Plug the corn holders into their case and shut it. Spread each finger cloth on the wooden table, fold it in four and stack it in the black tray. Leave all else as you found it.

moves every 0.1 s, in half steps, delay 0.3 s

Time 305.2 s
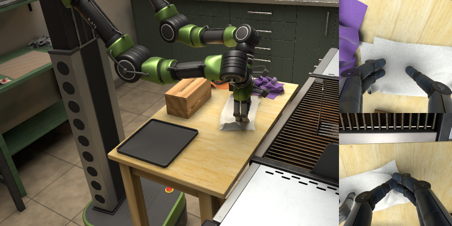C531 R541665504502600503452504413000t500495645i512502647m488503645e454615527 L548671544500600499467499405038t500528645i512473647m488473646e489619619

R509500503500488500500
R508502504500488500500
R508502504500488500500
R509500503500490500500
R509500501500490500500
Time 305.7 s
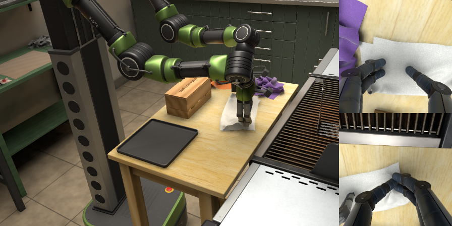C531 R543666504501600503459504409000t500495645i512502647m488503645e458612526 L548671544500600499467499405038t500528645i512473646m488473646e489619619

R508504504500490500500
R506508504500488500500
R504510507500488500500
R504510507500490500500
R502512508500490500500
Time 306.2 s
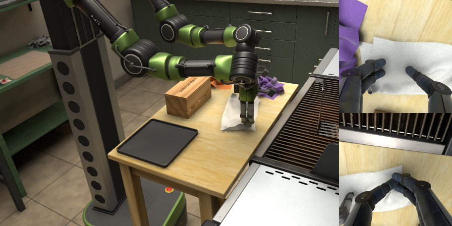C531 R545667505501600504466504406000t500495645i512502647m488503645e461610525 L548671544500600499467499405038t500528645i512473646m488473646e489619619

R502510506499492498500
R499508504
Li500499501m500500501
hold
hold
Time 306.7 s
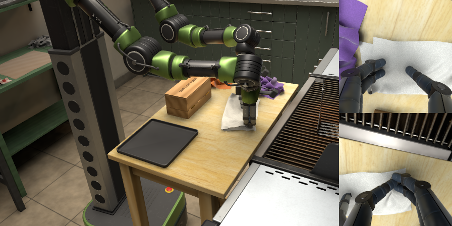C531 R547669506501600504473504404000t500495644i512502647m488503645e463608524 L548671544500600499467499405038t500528645i512473646m488473646e489619619

hold
R498498501t500530479i500474484m500478487
R497498499t500519487i500485490m500488492
Rt500495498i500508498m500509499 Lm500500499
R497498497t500478501i500519500m500520501 Li500499500
R497498497t500474502i500526500m500524502
R497498497t500479502i500522501m500519502
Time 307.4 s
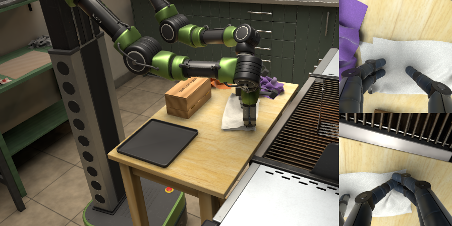C531 R547670506501600504474504404000t500495644i512502646m488504645e463608524 L548671544500600500467499405038t500528645i512473647m488473647e489619619

R497498497t500492501i500511501m500510501 Li500499500
R497498497t500499500m500503500
R497498497
R495496497 L498498501
R496484499 L498486501
